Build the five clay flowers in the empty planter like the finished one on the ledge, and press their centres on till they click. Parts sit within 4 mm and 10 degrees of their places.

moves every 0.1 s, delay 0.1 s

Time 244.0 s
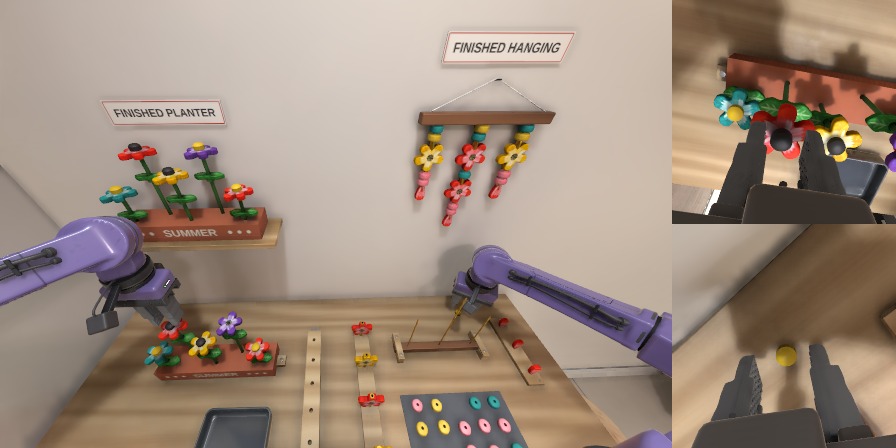C537 R594652348506599512589500454038e629579269 L412611312500600501600500505027e375551236

hold
hold
L500501500
L499504500
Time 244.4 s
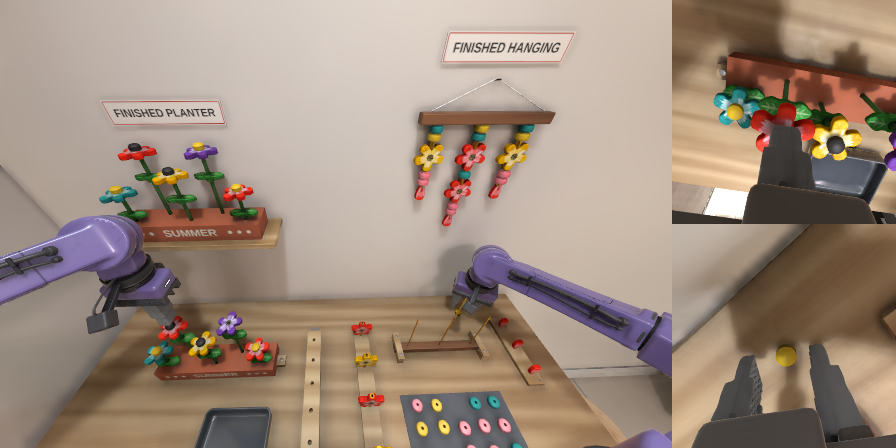C537 R594652348506599512589500454038e629579269 L412611312500600500600500505000e375551237

L500507500
L500510500
L500511500
L500509500e497507500
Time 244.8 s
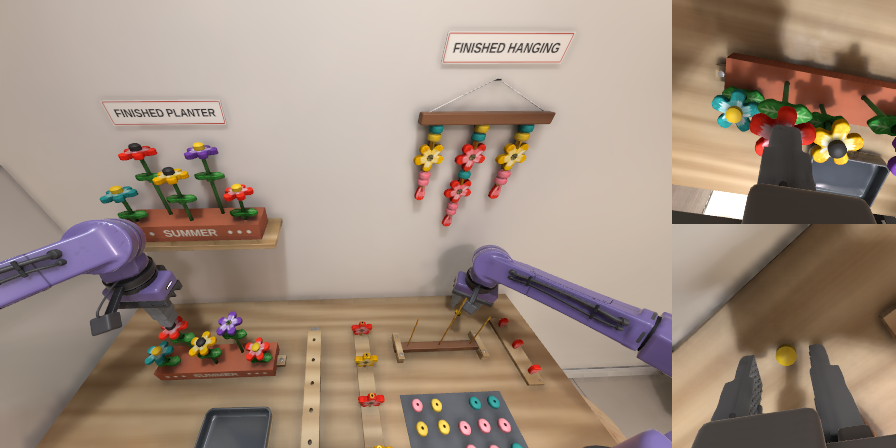C537 R594652348506599512589500454038e629579269 L412613312500600500600500505000e375552237

L499509499
L499509500
hold
hold
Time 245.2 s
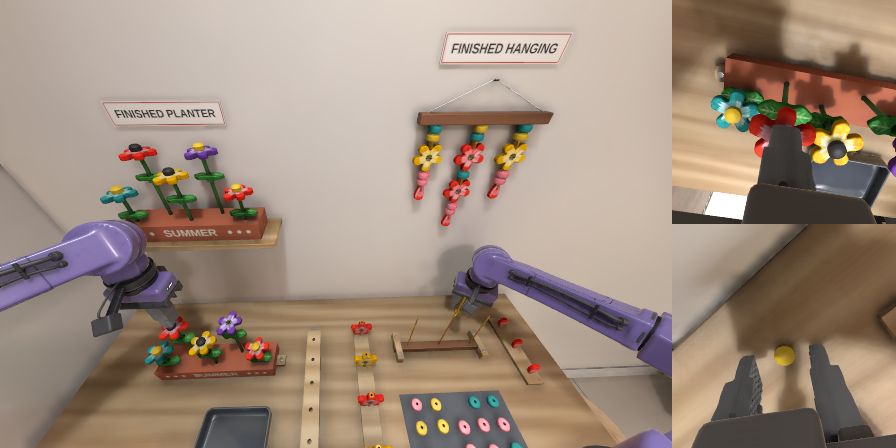C537 R594652349506599512589500454038e629579270 L412613312500600500600500505000e374553238

L499508500
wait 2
R499505501
R500511502
R500517502
R500519502
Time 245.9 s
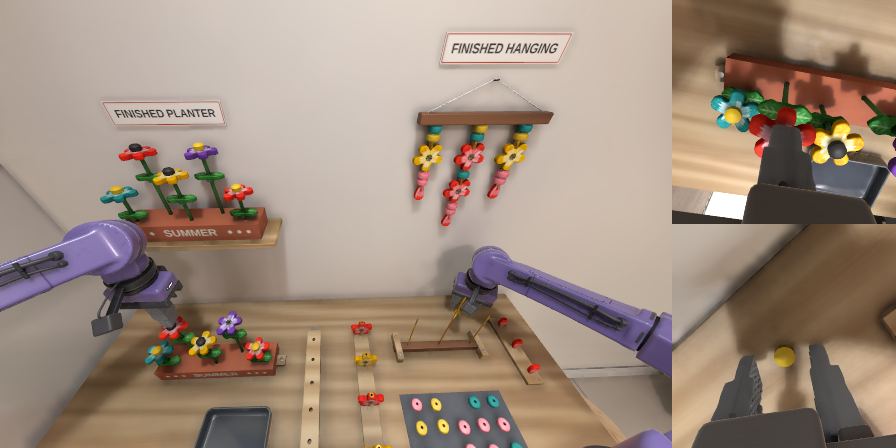C537 R594653349506599512589500454038e629579270 L412613312499600500600500505000e374553238

R499516502
R499512501
hold
hold
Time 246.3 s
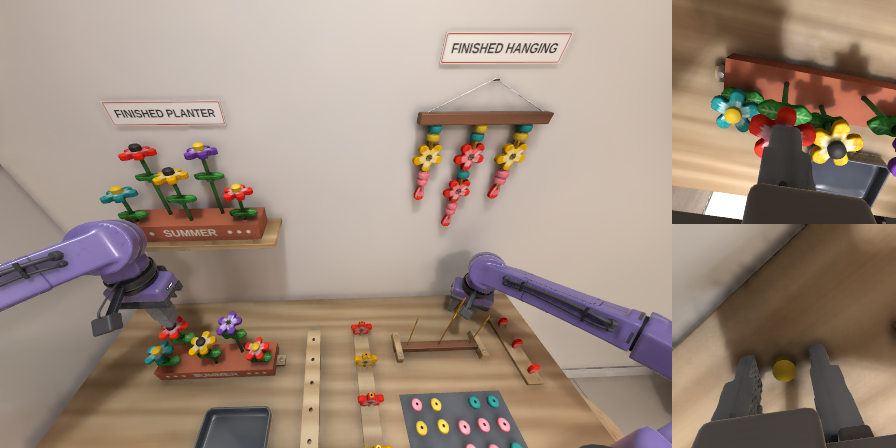C537 R594658349506599512589500454038e628580271 L412613312499600500600501505000e374553238

hold
R499500501500500499462
hold
R499500501
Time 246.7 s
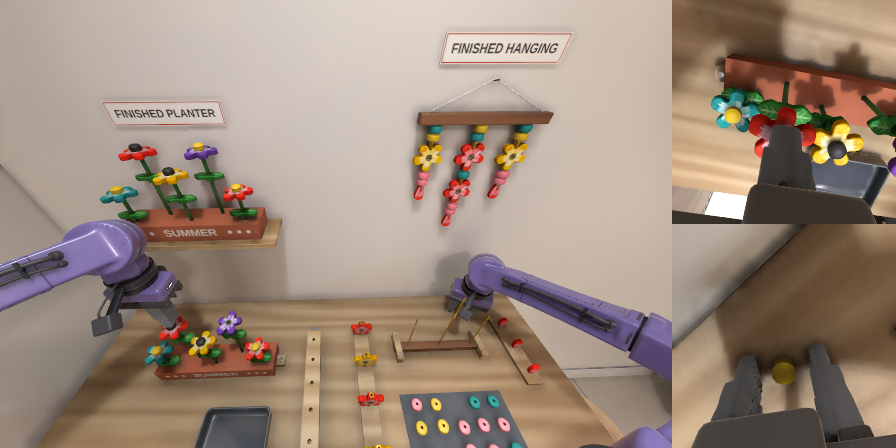C537 R594659349506599513589500454037e628580271 L412613312499600500600501505000e374553238

hold
R499499501
R499491501 L500506502
R499481501 L502504504
R498465500 L502503505
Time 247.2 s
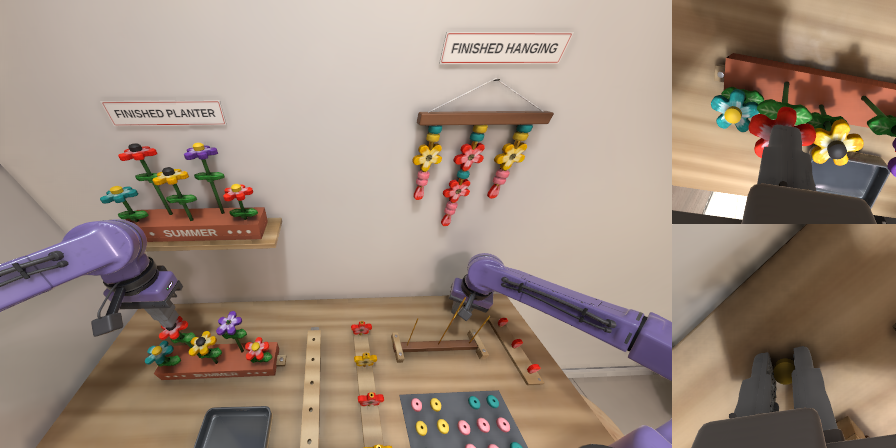C537 R594658349507599513589500454017e628580271 L412613312499600500600501505000e374553238

R498452499 L502502504
R496440497499499500500
R493433494499498500500 L500501501
R486431490499497500500 L499499500
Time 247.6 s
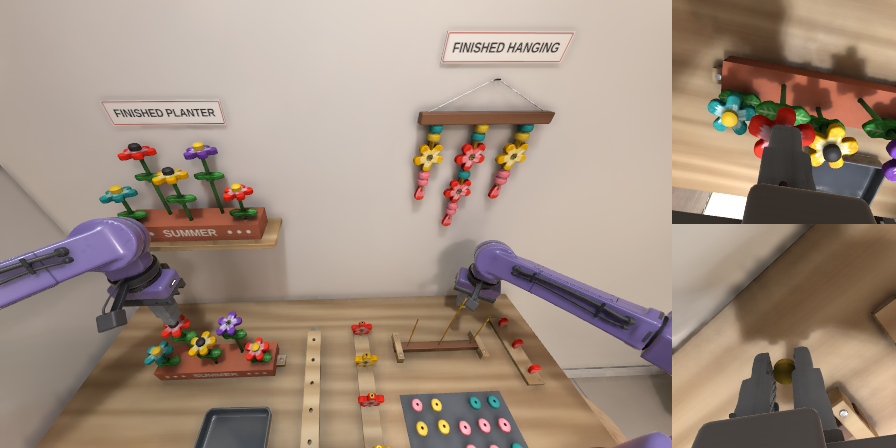C537 R594645348507599513589500455017e629579268 L413613313500600500600500505000e375552239

R479434485500496500500 L499496500
R468443479 L497491497
R457454474500497500500 L495487492
R446467472499497500500 L489489481
